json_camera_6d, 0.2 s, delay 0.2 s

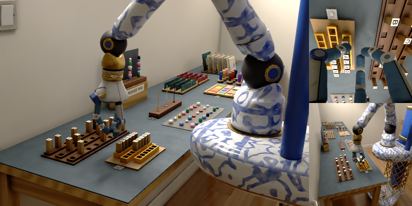R -128 76 1141, -7 96 29, -58 -27 77, 16, tips 0 -29 147, 9 5 146, -9 5 147. Base. Camera 482, 4 -96 -28
{"arm": {"position": [-0.128, 0.076, 1.141], "rotation": [-0.814, 0.114, -0.570, -0.577, -0.271, 0.770], "gripper": 0.016, "thumb": [0.000, -0.029, 0.147], "index": [0.009, 0.005, 0.146], "middle": [-0.009, 0.005, 0.147]}, "base": [0.000, 0.000, 0.000]}

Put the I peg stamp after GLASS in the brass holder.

{"arm": {"position": [-0.187, 0.073, 1.142], "rotation": [-0.998, -0.044, -0.037, -0.023, -0.279, 0.960], "gripper": 0.017, "thumb": [0.000, -0.029, 0.147], "index": [0.008, 0.005, 0.146], "middle": [-0.009, 0.005, 0.147]}, "base": [0.000, 0.000, 0.000]}
